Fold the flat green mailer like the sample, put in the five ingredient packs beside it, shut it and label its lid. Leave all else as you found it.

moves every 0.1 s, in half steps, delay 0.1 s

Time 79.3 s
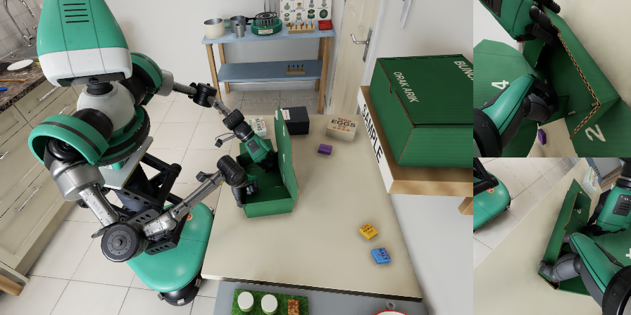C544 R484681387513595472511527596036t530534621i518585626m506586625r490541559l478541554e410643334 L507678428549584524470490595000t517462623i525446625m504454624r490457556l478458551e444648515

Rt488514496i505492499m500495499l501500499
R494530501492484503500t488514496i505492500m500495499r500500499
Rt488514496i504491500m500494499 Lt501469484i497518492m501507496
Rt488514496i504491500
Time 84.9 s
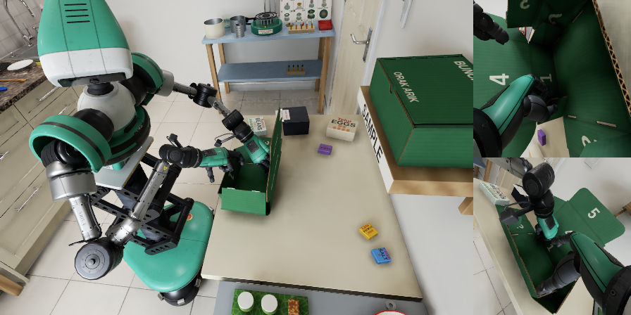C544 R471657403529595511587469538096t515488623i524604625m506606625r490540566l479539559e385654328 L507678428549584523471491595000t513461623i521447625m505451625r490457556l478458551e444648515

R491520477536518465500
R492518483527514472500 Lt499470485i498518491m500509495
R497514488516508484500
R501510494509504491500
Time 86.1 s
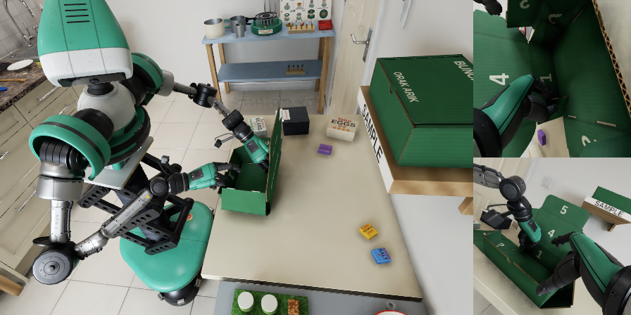C544 R469661398558576530577437511096t515488623i524604625m506606625r490540566l479539559e357656328 L507678428549584523471491595000t513461623i521447625m508451625r490457556l478458551e444648515

Re529452460
R502502498500500502500e530452464 Lt500470485m503505497
R498504482503506494500e497466478
R493504457507514477500e442496505
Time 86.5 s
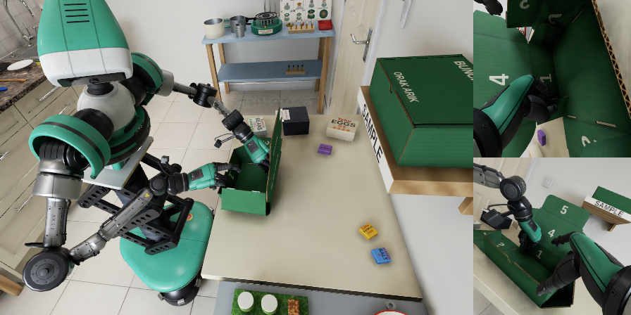C544 R469661397558576530577437510096t515488623i524604625m506606625r490540566l479539559e362644318 L507678428549584523471491595000t513461623i521447625m505451625r490457556l478458551e444648515

R485508441504526467500 Lm499510494
R482512436498540468500
R486512435495546476500
R491518443493544489500 Lm501508496
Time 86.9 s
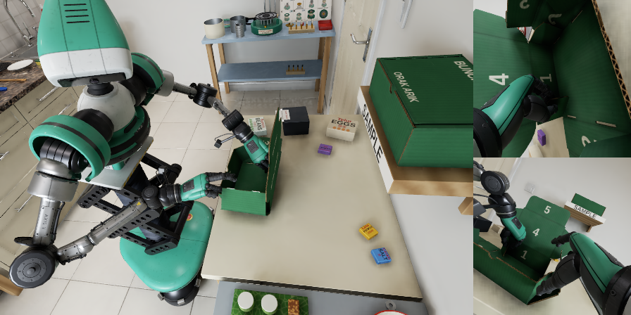C544 R466663384578561515562422494096t515488623i524604625m506606625r490540566l479539559e342653331 L507678428549584523471491595000t513461623i521447625m504451625r490457556l478458551e444648515

R495526460494534501500
R499538480497518510500e498512516
R504540501500506512500e509510507 Lm498511493
R508532517501502506500e510518517
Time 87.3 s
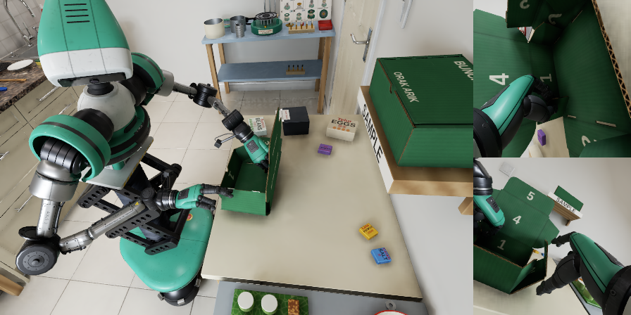C544 R465668377579562498561422485096t515488623i524604625m506606625r490540566l479539559e339657336 L507678428549584523471491595000t514461623i521447625m507451625r490457556l478458551e444648515

R510518529500502500500e509528527
R510508535500502498500
R511504539500502498500
R511502539500504498500i500502499
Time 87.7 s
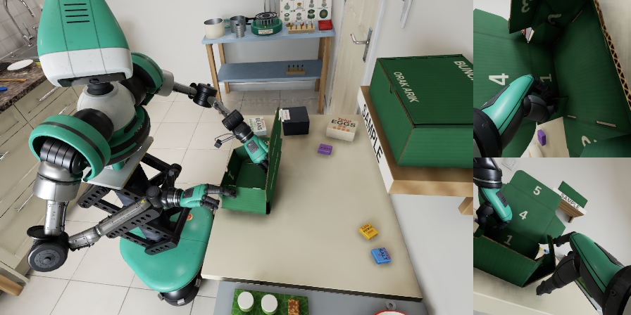C544 R467672382578563497562423484096t515488623i524604625m506606625r490540566l479539559e342662342 L507678428549584523471490595000t514462623i521447625m507451625r490457556l478458551e444648515

R511504539500504500500
R511504539500504500500
R510504529500504500500
R506502513i501504498
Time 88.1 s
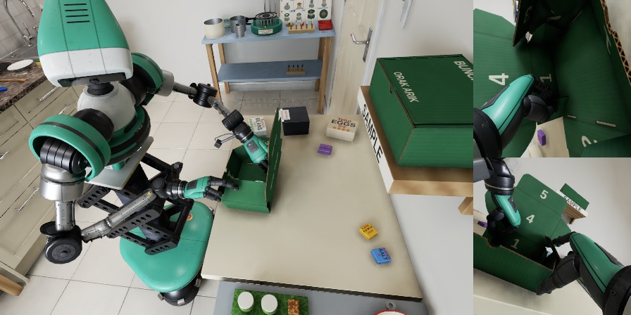C544 R469673391578562495561423482096t515488623i523603625m506606625r490540566l479539559e345668351 L507678428549584523471490595000t514461623i521447625m507451625r490457556l478458551e444648515

Ri501505498
hold
Ri501505498
Rt503516502i501505498
Rt504526503
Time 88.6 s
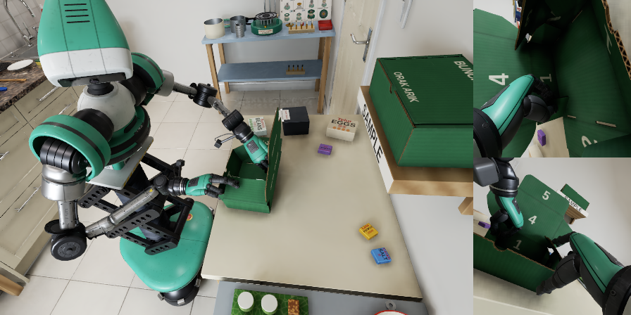C544 R469673393578562494560422482096t515489623i524604625m506606625r490540566l479539559e345670353 L507678428549584523471491595000t514461623i521447625m507451625r490457556l478458551e444648515

Rt504525502
Rt504531498
Rt505534494
Rt505534491
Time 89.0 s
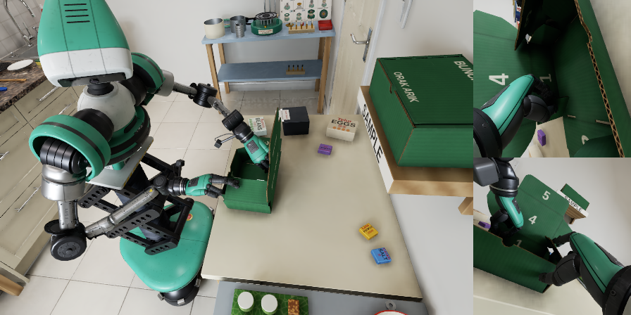C544 R469673393578562494561423482076t519515626i524605624m506606625r490540566l479539559e345670353 L507678428549584523471490595000t514461623i521447625m507451625r490457556l478458551e444648515

Rt504524491 Lt500470485m498512493
R502500500t501505497
Rt497480505
Rt495470506
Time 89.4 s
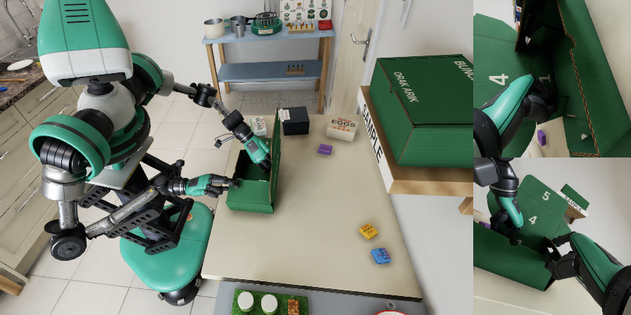C544 R469673393578562494560423482045t524546617i524605624m506606625r490540566l479539559e345670353 L507679428549584523471490595000t514461623i521447625m507451625r490457556l478458551e444648515

Rt494468505
Rt495474502
Rt500497501
Rt502510500
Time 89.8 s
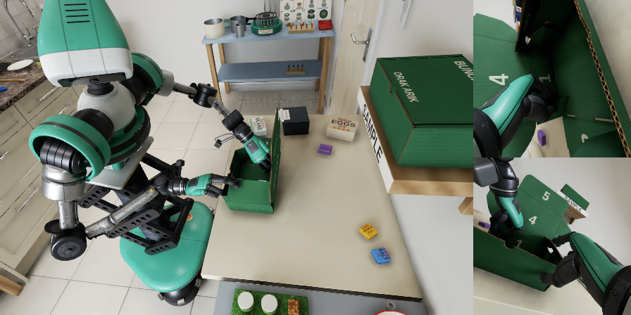C544 R469673393578562494560422482081t518510625i524605624m506606625r490540566l479539559e345670353 L507679428549584523471490595000t514461623i521447625m507451625r490457556l478458551e444648515

Rt503514500
Rt502514499
Rt502517498
Rt502518497
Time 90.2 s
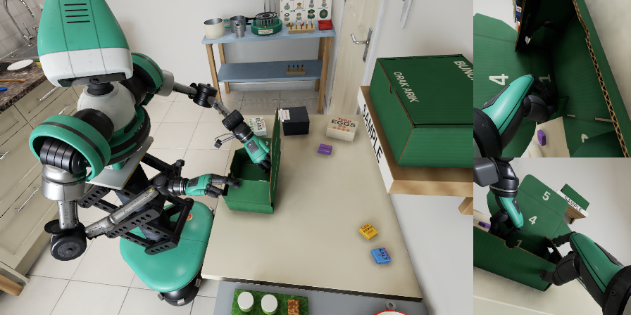C544 R469673393578562494560423482070t520521625i524606624m506606625r490540566l479539559e345670353 L507679428549584523471490595000t514461623i521447625m507451625r490457556l478458551e444648515

Rt501514497
Rt499505499 Lt501471486i498517492m498513492
Rt498494501
Rt496484502 Lt500470485i497515493
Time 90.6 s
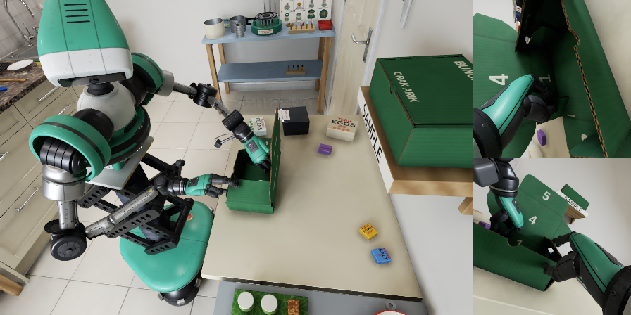C544 R469673393578562494561423482058t521533623i524606624m506606625r490540566l479539559e345670353 L507678428549584523471490595000t515462623i524448625m506452624r490457556l478458551e444648515

Rt496478501 Lt500469485i496508496m499512493
Rt497482500
Rt501497500 Li498513494m499511494
Rt503507500 Lm500510494
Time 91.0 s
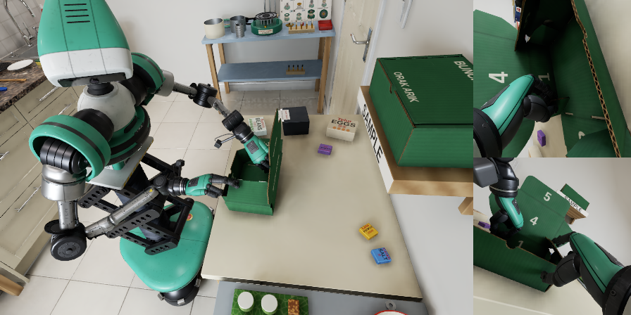C544 R469673393578562494560422482078t517513624i524606624m506606625r490540566l479539559e345670353 L507679427549584523471490595000t514462623i523447625m505451625r490457556l478458551e444648515

Rt503510500 Li497513494m499511493
Rt503515500 Lt501469485i496510496m497515491
Rt503519499
Rt502519498
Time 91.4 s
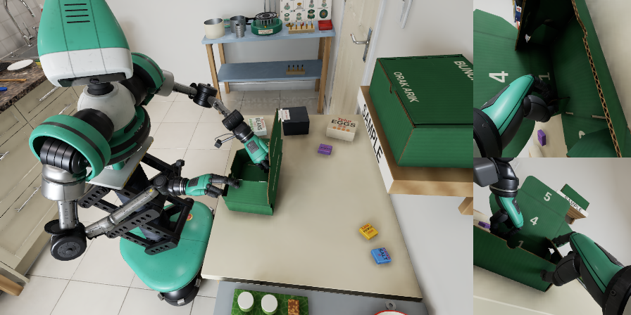C544 R469673393578562494560423482071t519519625i524606624m506606625r490540566l479539559e345670353 L507679428549584523471490595000t515462623i525448625m508451625r490457556l478458551e444648515

L500508502t501470485i497513494m499512493
Rt500502498
Rt498489499
hold
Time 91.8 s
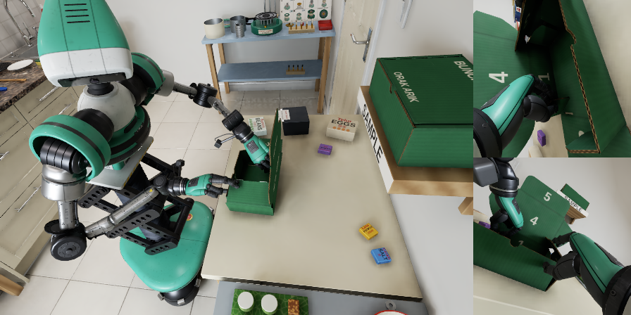C544 R469673393578562494561423482057t521534623i524606624m506606625r490540566l479539559e345670353 L507679428549584523471490595000t514462623i524448625m505451625r490457556l478458551e444648515

Ri500501500 Lt502470485i496512494m500511494
hold
hold
Li497514493m501509495
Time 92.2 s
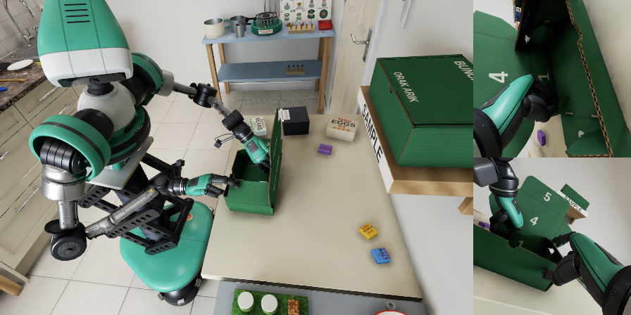C544 R469673393578562494560423482068t519523623i524607624m506606625r490540566l479539559e345670353 L507679428549584523471490595000t514461623i523447625m504451625r490457556l478458551e444648515

hold
hold
L500512500i496512494m500510494
L500518500
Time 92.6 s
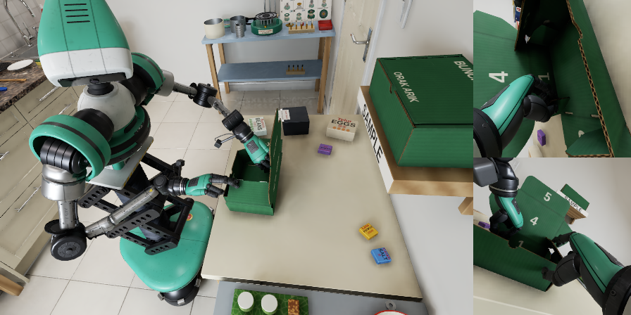C544 R469673393578562494560423482068t519523623i524607624m506606625r490540566l479539559e345670353 L507679428549584523471490595000t514462623i525448624m505451625r490457556l478458551e444648515

Li496512495m502508496
Lt503470485i496513494m503505498
Lm502508496
Li497515493m499513493
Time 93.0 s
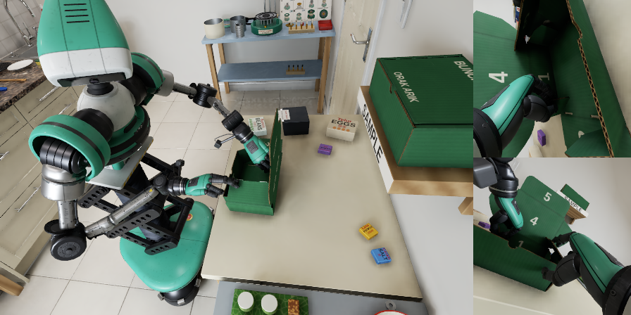C544 R469673393578562494560422482068t519523623i524607624m506606625r490540566l479539559e345670353 L507679428550584523471491595000t513461623i523447625m505450625r490457556l478458551e444648515

Rt500498500 Lt503471486i498516492
Rt500503502 Li497514494m499513492
Rt500507502 Lt502469485i495508497m498513492
Rt500508502 L500518500i495507497m499511493
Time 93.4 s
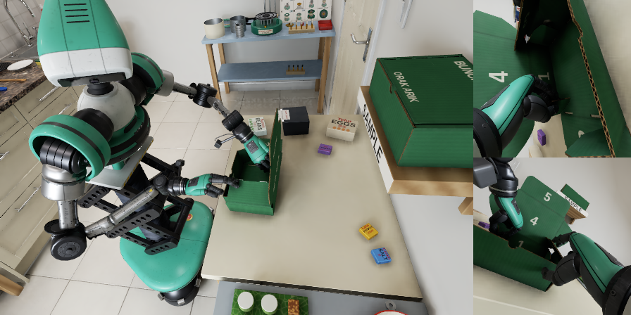C544 R469673393578562494560422482067t519525624i524607624m506606625r490540566l479539559e345670353 L507679428550584523471491595000t514463623i525449624m505452624r490457556l478458551e444648515

Rt500512500 Li496510495m500510494
Rt500513499 Lt504469485i496512494m500510494
Lm502507496
hold
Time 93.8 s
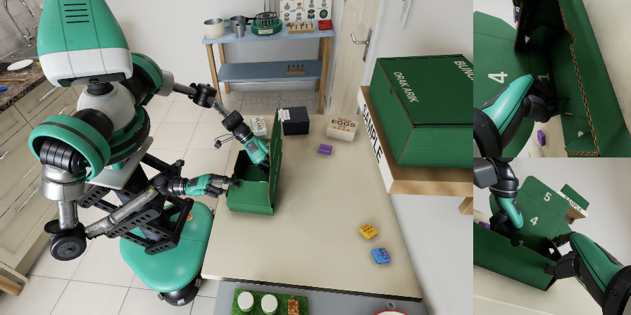C544 R469673393578562494561423482056t519536625i524607624m506606625r490540566l479539559e345670353 L507679428550584523471491595000t513462623i523448624m505451625r490457556l478458551e444648515

Li497514493m500511494
Lm498513492
hold
Lm499512493
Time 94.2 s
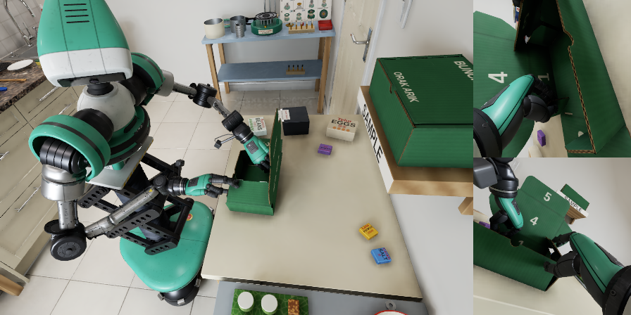C544 R469673393578562494560423482054t519537625i524607624m506606625r490540566l479539559e345670353 L507679428550584523471491595000t513462623i522448624m507451625r490457556l478458551e444648515

Lm498513492
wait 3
Lt505469485m499512493
R504500500
hold
hold
